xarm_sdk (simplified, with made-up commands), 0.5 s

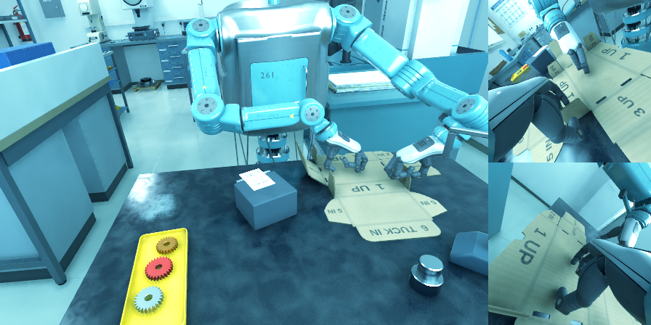R 417 126 6, 1 1 -100, 36 93 1, 36, tips 14 12 112, 15 82 114, 6 43 75. L 526 241 23, -14 1 -99, 11 99 0, 17, tips 17 -23 106, 18 -67 107, 6 -43 74. Base. Camera 1129 -250 477, -87 9 -48, 15 99 -8
right.set_servo_cartesian([417.4, 126.1, 6.1, 179.2, 0.0, 159.2])
right.set_gripper_position(317)
right.move_thumb(14.4, 12.1, 112.1)
right.move_index(15.2, 82.3, 114.2)
right.move_middle(6.1, 43.4, 74.7)
left.set_servo_cartesian([526.1, 240.6, 23.3, -179.9, -7.8, 173.9])
left.set_gripper_position(149)
left.move_thumb(17.1, -23.2, 106.4)
left.move_index(17.6, -66.7, 107.5)
left.move_middle(6.1, -43.3, 74.4)
base.move(0.0, 0.0, 0.0)

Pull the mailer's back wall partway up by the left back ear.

right.set_servo_cartesian([417.2, 124.4, -7.3, 181.1, -0.1, 159.1])
right.set_gripper_position(379)
right.move_thumb(14.1, 12.5, 112.7)
right.move_index(14.3, 95.7, 117.0)
right.move_middle(6.1, 43.4, 74.8)
left.set_servo_cartesian([527.9, 248.0, 22.6, -180.0, -8.9, 173.9])
left.set_gripper_position(147)
left.move_thumb(15.9, -19.2, 106.3)
left.move_index(18.3, -57.6, 107.7)
left.move_middle(6.1, -43.3, 75.0)
base.move(0.0, -0.1, 0.0)
